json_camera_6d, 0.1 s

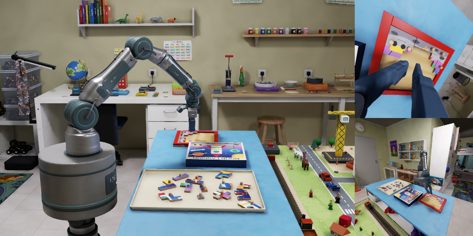R 79 54 2251, 0 84 54, -2 -54 84, 15. Base. Camera 1475, -1 -97 -24
{"arm": {"position": [0.079, 0.054, 2.251], "rotation": [-1.000, 0.012, -0.014, -0.018, -0.541, 0.841], "gripper": 0.015}, "base": [0.000, 0.000, 0.000]}

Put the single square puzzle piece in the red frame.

{"arm": {"position": [0.080, 0.071, 2.186], "rotation": [-0.999, -0.013, 0.052, 0.051, -0.532, 0.845], "gripper": 0.015}, "base": [0.000, 0.000, 0.000]}
